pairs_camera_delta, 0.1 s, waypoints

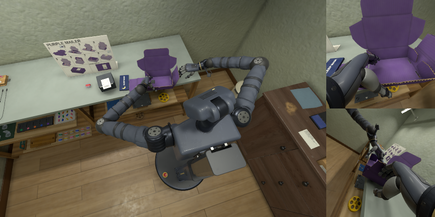R 159 -251 1151, -47 42 78, -88 -15 -45, 44, tips 15 17 124, 21 76 125, 4 77 126, -12 77 121, -27 79 109. L -76 -194 1162, 50 13 85, 31 89 -32, 96, tips 15 13 122, 21 -107 123, 4 -107 124, -13 -108 121, -28 -105 102. Base. Camera 1810, 2 -44 -90

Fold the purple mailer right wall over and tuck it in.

R: position x=+0 y=+0 z=-1 rotation rx=+0.0 ry=+0.1 rz=+0.2 grip=-1 thumb thumb_x=+0 thumb_y=+0 thumb_z=+0 index index_x=+0 index_y=+0 index_z=+0 middle middle_x=+0 middle_y=+0 middle_z=-1 little little_x=+0 little_y=+1 little_z=+0 | L: position x=+0 y=+0 z=-1 rotation rx=-0.4 ry=+0.2 rz=+0.1 thumb thumb_x=+0 thumb_y=+2 thumb_z=+0 index index_x=+0 index_y=-1 index_z=+0 middle middle_x=+0 middle_y=-2 middle_z=+0 ring ring_x=+0 ring_y=-1 ring_z=+0 little little_x=+0 little_y=-1 little_z=-1 | base forward=+0 left=+0 turn_left=+0.0
